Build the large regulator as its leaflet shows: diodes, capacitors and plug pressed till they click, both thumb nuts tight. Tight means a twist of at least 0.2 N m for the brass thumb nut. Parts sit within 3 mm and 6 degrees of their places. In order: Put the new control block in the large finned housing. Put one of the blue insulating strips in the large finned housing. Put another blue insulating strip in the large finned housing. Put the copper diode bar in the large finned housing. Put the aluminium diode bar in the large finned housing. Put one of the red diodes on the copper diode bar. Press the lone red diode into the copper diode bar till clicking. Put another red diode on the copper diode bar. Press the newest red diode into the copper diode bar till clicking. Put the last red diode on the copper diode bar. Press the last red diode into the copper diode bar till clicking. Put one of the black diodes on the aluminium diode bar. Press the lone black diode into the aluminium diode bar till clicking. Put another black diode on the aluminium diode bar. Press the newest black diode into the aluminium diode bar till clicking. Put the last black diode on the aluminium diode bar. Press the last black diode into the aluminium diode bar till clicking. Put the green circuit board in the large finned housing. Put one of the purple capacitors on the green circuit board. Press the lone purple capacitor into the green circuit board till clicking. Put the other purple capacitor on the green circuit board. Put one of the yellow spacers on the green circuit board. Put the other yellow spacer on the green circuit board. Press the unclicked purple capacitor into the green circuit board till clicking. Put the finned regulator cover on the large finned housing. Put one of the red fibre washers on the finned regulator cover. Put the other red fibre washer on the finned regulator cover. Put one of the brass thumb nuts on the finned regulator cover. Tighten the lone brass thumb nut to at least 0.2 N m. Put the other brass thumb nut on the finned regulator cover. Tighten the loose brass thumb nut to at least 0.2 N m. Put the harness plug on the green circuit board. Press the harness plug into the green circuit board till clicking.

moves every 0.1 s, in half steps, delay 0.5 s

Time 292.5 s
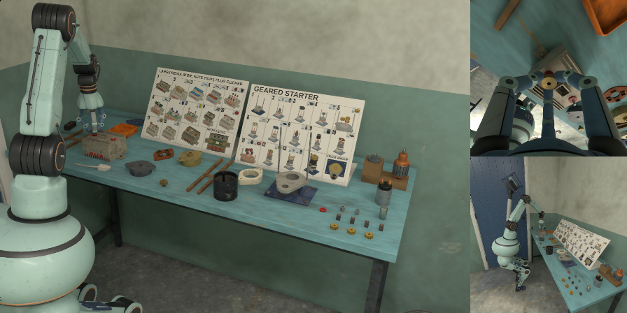C526 R369671656500600500599500490020t500483646i516509646m484508646e375560584

Rt500497500i503501500m498501500
R502498499500492500500t500495500i504503500m496502500
R500498500500452500500t500493500i506504500m495504500
R500498500500410500500i504503500m496503500
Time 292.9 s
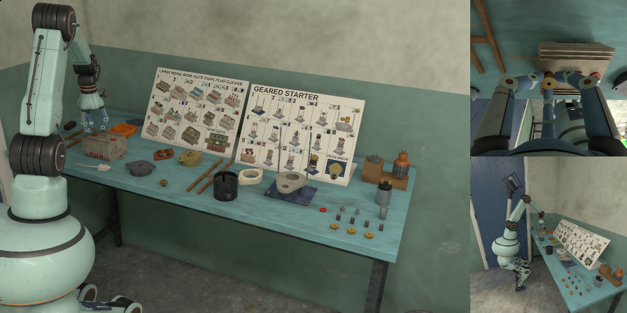C526 R369671656500600500551500414020t500483646i516509646m483509646e375560584

R500498500500390500500t500497500m498502500
R500500500500386500500i501500500
R500500500500388500500
R500500500498386501500
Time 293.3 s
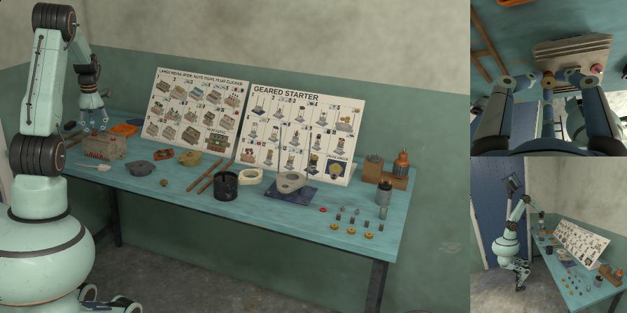C526 R370670656500600500542500409025t500480646i518510646m481510646e375560584

R500500500498386501500
R500500500501384502500
R500500500501386502500
R500500500498386501500
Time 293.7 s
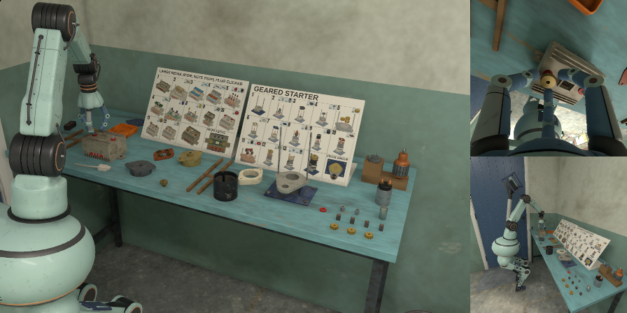C526 R370670656500600500589500455036t500474646i522513646m477513646e375560584

R500500500498386501500
R500500500500386500500
R500500500500386500500
R500500500500384500500
